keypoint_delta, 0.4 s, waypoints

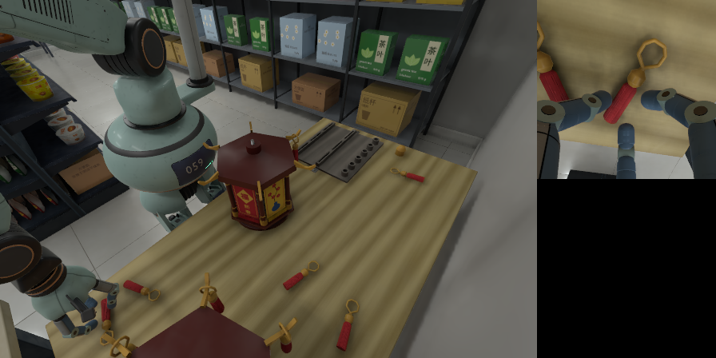R -414 540 182, 0 100 0, -87 0 -48, 34, tips 0 -25 146, 22 12 147, -22 12 146. Base. Camera 562, -5 69 72, 100 8 0

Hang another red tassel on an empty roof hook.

R500514501500501499500501499i500500500m500500500 B500500500
